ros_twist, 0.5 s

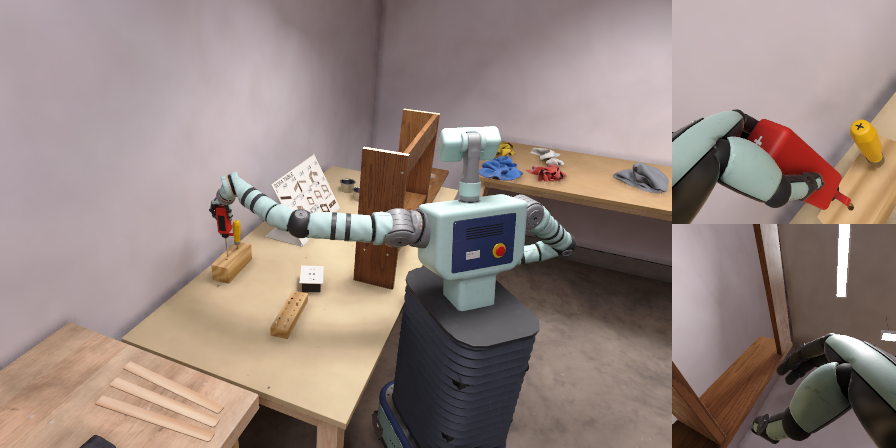R 382 -191 879, 98 17 -10, 10 2 99, 46, tips 12 10 104, 18 69 105, 3 68 105. L 509 733 972, 9 -9 -99, -81 -59 -2, 34, tips 26 -18 104, 15 -67 106, 3 -61 104. Base. Camera -1062 879 1787, 82 -31 -47, -33 -94 4

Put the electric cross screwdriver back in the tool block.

right_twist: {linear: {x: 0.000, y: 0.000, z: 0.000}, angular: {x: 0.00, y: 0.00, z: 0.00}}
right_gripper: {position: 0.047}
right_thumb: {thumb_x: 0.000, thumb_y: 0.000, thumb_z: 0.000}
right_index: {index_x: 0.000, index_y: 0.000, index_z: 0.000}
right_middle: {middle_x: 0.000, middle_y: 0.000, middle_z: 0.000}
left_twist: {linear: {x: -0.001, y: 0.005, z: -0.029}, angular: {x: 0.02, y: 0.01, z: -0.16}}
left_gripper: {position: 0.019}
left_thumb: {thumb_x: 0.000, thumb_y: 0.000, thumb_z: 0.000}
left_index: {index_x: 0.000, index_y: 0.000, index_z: 0.000}
left_middle: {middle_x: 0.000, middle_y: 0.000, middle_z: 0.000}
cmd_vel: {linear: {x: 0.000, y: 0.000}, angular: {z: 0.000}}
